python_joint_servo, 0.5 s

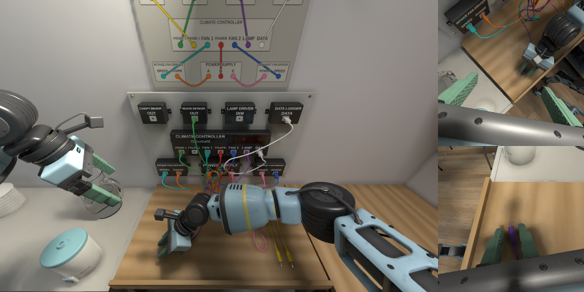R joints 96 2 -103 81 101 -39 -39, 391 186 36, -20 63 -75, 95 30 0, 26. L joints 84 59 -34 123 94 -103 3, 429 269 301, 21 -30 -93, -81 -58 0, 110. Torso joints 446. Base. Head 0 34. Camera 180 0 578, 83 0 -55, 0 -100 0
right.servo_j([1.674, 0.032, -1.803, 1.422, 1.761, -0.673, -0.682])
right.gripper.move(0.026)
left.servo_j([1.475, 1.037, -0.588, 2.141, 1.646, -1.790, 0.055])
left.gripper.move(0.110)
torso.move(0.446)
base.move(0.000, 0.000, 0.000)
head.move(0.002, 0.587)

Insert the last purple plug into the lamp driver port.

right.servo_j([1.626, 0.031, -1.814, 1.383, 1.758, -0.655, -0.733])
right.gripper.move(0.023)
left.servo_j([1.477, 1.036, -0.587, 2.140, 1.647, -1.791, 0.055])
head.move(0.002, 0.586)
